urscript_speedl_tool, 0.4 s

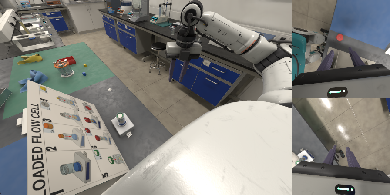R 146 326 427, 0 100 0, 100 0 -4, 41. L -314 321 -21, 0 100 0, -91 0 42, 62. Base. Camera 1308, 0 74 68, 100 0 0

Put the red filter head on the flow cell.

speedl(in_tool([0.000, 0.000, 0.000, 0.00, 0.00, 0.00]), a=5) # right
rq_move(174) # right
speedl(in_tool([0.087, -0.005, 0.217, 0.00, 0.00, -0.72]), a=5) # left
rq_move(131) # left
set_base([0.000, 0.000, 0.000])
